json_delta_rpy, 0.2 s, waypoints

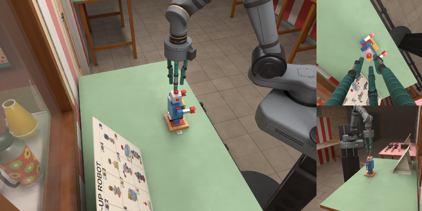R 478 221 255, 0 1 -100, -41 -91 -1, 36. Base. Camera -5 807 881, 50 -50 -71, -72 -69 -3

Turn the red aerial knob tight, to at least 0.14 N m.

{"arm": {"position": {"x": 0.3, "y": -1.0, "z": -17.0}, "rotation": {"roll": 0.3, "pitch": 0.0, "yaw": 0.6}}}
